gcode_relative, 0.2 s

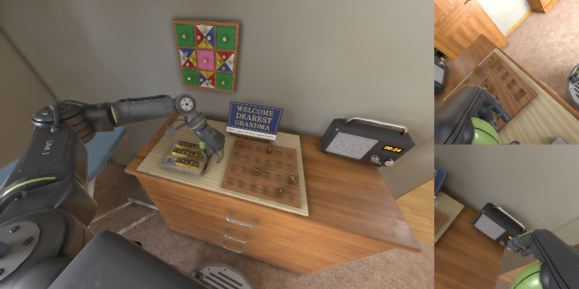R 436 -307 353, 0 0 -100, 100 0 0, 96, tips 15 -12 123, 21 106 124, 4 106 125, -13 107 122, -28 104 102. L 438 200 79, 0 0 -100, 4 100 0, 17, tips 15 -25 125, 15 -69 126, 7 -43 74, -10 -40 66, -21 -39 60. Base. Head 24 45. Camera 97 32 536, 65 28 -71, 40 -92 0

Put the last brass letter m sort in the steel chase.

T2 G91 G1 X7.2 Y-24.1 Z-1.0 A0.5 B-0.1 C15.0 S16.5
